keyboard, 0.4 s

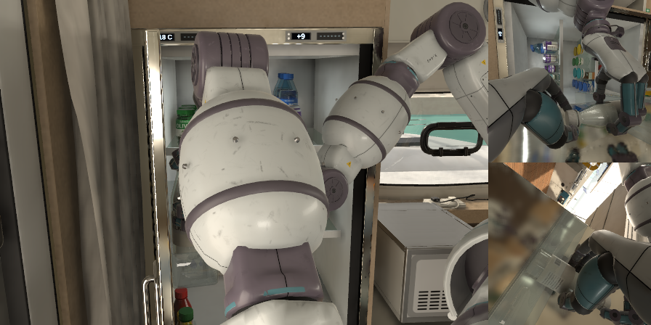R -98 248 733, -98 -2 19, -19 1 -98, 48, tips 22 24 153, 30 93 155, 6 93 154. L -98 154 729, -67 63 39, -48 4 -87, 15, tips 21 -34 152, 23 -84 155, 9 -56 78. Camera 498, 0 22 98, 100 1 0

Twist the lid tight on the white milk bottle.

R> x15 L> z2 thumb -2 10 2 index -2 -13 2
